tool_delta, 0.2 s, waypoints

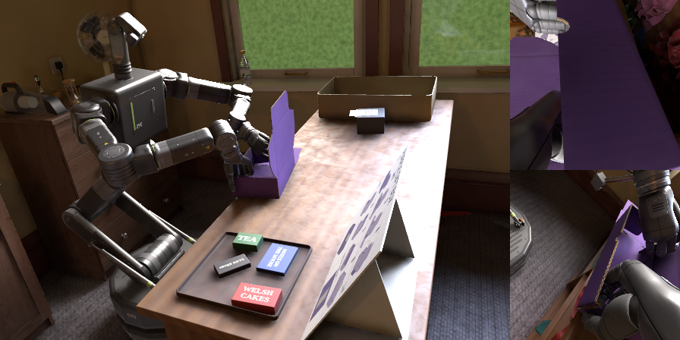R -139 630 1205, -6 99 -16, 32 17 93, 12, tips 16 32 123, 21 59 123, 4 60 122, -13 61 120, -27 65 109. L 15 629 1374, 78 63 1, -9 9 99, 0, tips 12 -41 123, 21 -52 126, 3 -53 124, -12 -53 121, -27 -49 109. Base. Camera 1446, -5 43 90, 99 12 0

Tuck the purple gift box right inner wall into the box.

R500493461500500500511t499493500i501509501m500507501r500507501l500507500 L509502505499503501500t508465481i498523489m501508495r500503499l499500500 B501500500
